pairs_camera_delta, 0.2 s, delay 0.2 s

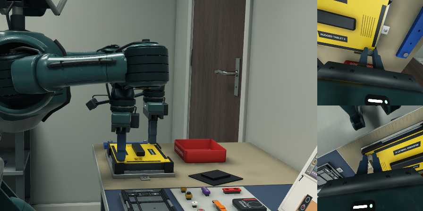R -99 133 1261, -3 99 14, 0 -14 99, 15. L -20 105 1478, -3 99 15, -18 -15 97, 15. Base. Camera 371, 3 -99 -14

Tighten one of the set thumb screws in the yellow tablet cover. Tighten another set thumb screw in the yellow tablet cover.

R: rotation rx=-1.7 ry=+52.6 rz=+7.3 grip=+15 | L: position x=+1 y=+0 z=+0 rotation rx=-1.7 ry=+53.0 rz=+7.7 grip=+15 | base forward=+0 left=+0 turn_left=+0.0
